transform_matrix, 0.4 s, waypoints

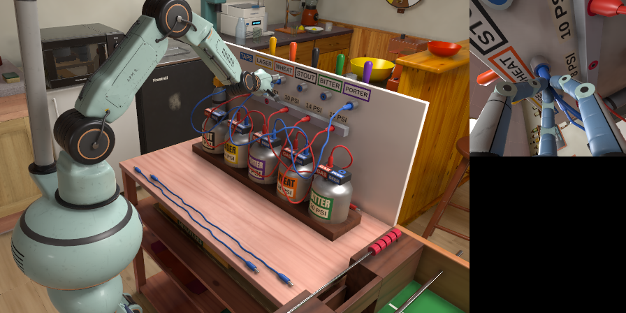R 736 95 379, 91 33 -23, -40 73 -55, 5, tips 0 -9 144, 10 7 148, -9 6 148. Base. Camera -305 -945 844, 57 67 -47, 78 -63 3
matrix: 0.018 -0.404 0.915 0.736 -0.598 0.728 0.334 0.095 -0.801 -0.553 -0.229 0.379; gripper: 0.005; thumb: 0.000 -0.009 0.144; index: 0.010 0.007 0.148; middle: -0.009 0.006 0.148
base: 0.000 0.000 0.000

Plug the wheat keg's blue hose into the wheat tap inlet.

matrix: 0.019 -0.398 0.917 0.735 -0.597 0.731 0.330 0.093 -0.802 -0.554 -0.223 0.381; gripper: 0.030; thumb: 0.000 -0.023 0.147; index: 0.021 0.012 0.146; middle: -0.019 0.012 0.147
